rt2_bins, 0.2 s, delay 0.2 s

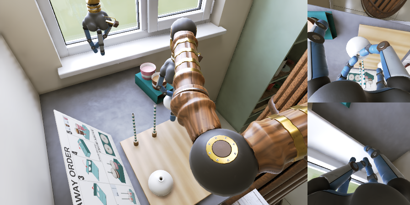R 843 -377 1069, 0 0 -100, 97 24 0, 0, tips 0 27 160, 32 5 189, -1 35 190, -32 3 189. L 507 -61 1022, 0 1 -100, -98 19 0, 14, tips 0 17 163, 117 0 176, 0 -17 162, -118 0 176. Base. Camera 630 488 1585, -4 -67 -74, -100 5 1

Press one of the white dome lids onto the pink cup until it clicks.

0 128 128 128 128 128 128 255 128 128 128 128 128 128 128 128 128 128 128 128 143 95 133 128 128 128 254 128 128 128 128 128 128 128 128 128 128 128 128 128 128 128
